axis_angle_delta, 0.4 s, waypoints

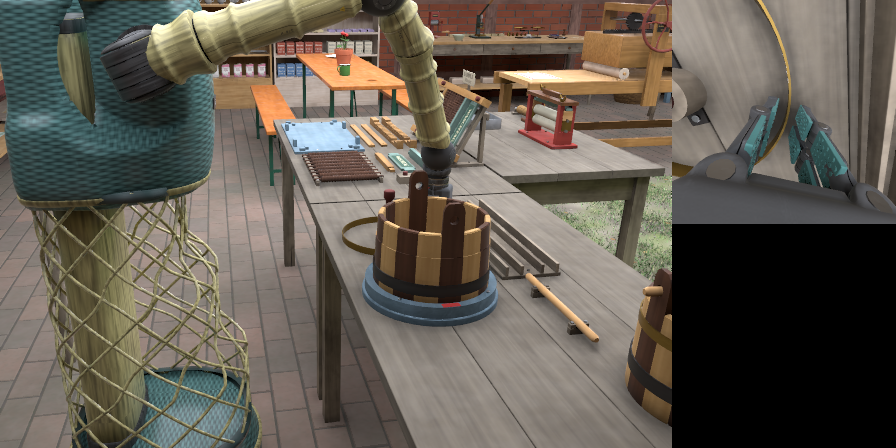R 759 -79 20, 0 -1 -100, 90 -43 0, 26. Base. Camera 329 -1619 666, 10 93 -36, 99 -11 1

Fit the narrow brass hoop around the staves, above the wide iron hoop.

position: -0.1 0.0 -0.1; rotation: 0.01 -1.00 -0.03 0.1; gripper: 0.1
base: 0.0 0.0 0.0
